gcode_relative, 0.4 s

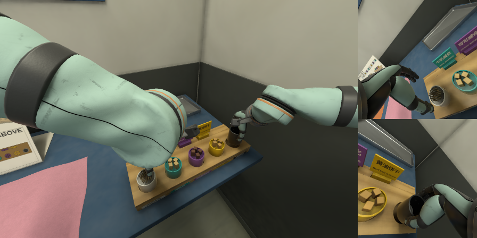R 613 -177 88, 0 0 -100, 100 0 0, 43, tips 13 11 104, 18 67 105, 4 66 105. L 445 114 142, -4 4 -100, -71 -71 0, 64, tips 13 -1 105, 17 -77 105, 4 -78 106. Base. Camera 264 5 412, 79 6 -61, 6 -100 -2

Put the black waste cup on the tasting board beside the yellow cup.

T1 G91 G1 X0.7 Y2.3 Z0.2 A0.0 B0.0 C0.0 S28.3
T2 G91 G1 X0.1 Y0.6 Z-0.7 A0.0 B0.0 C0.0 S64.5
